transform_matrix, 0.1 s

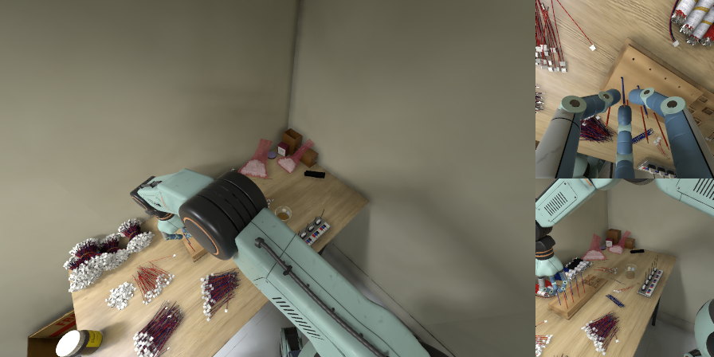R 380 505 117, 0 -3 -100, 62 -78 2, 13, tips 0 -14 147, 12 7 147, -13 7 147. Base. Camera 49 206 796, 65 -3 -76, -5 -100 0
matrix: 0.784 0.621 0.000 0.380 0.621 -0.783 -0.025 0.505 -0.015 0.020 -1.000 0.117; gripper: 0.013; thumb: 0.000 -0.014 0.147; index: 0.012 0.007 0.147; middle: -0.013 0.007 0.147
base: 0.000 0.000 0.000

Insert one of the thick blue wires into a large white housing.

matrix: 0.783 0.621 0.002 0.380 0.621 -0.783 -0.024 0.504 -0.014 0.020 -1.000 0.114; index: 0.012 0.008 0.147; middle: -0.013 0.008 0.147
